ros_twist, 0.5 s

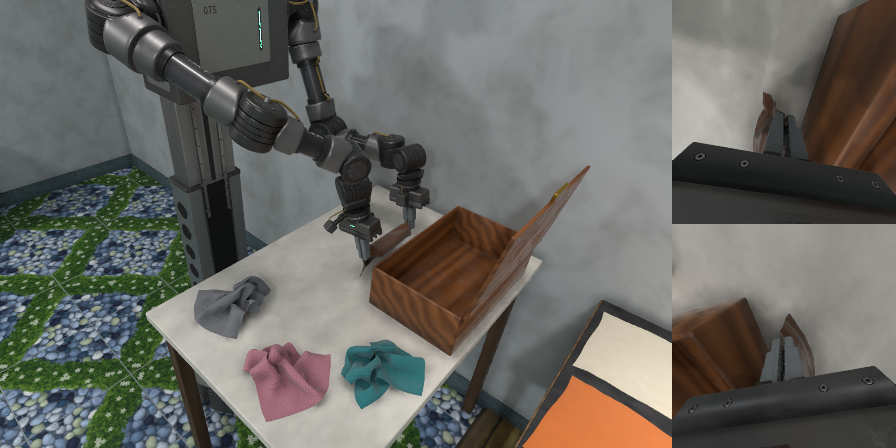R 544 71 92, 17 12 -98, -99 1 -17, 5. L 545 279 92, 17 0 -99, 99 0 17, 4. Base. Camera 1098 -664 822, -55 61 -57, 72 69 4

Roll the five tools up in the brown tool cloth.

right_twist: {linear: {x: -0.023, y: 0.000, z: -0.038}, angular: {x: 0.02, y: 0.02, z: 0.00}}
right_gripper: {position: 0.006}
left_twist: {linear: {x: -0.021, y: -0.001, z: -0.036}, angular: {x: 0.00, y: 0.00, z: 0.00}}
left_gripper: {position: 0.000}
cmd_vel: {linear: {x: 0.000, y: 0.000}, angular: {z: 0.000}}
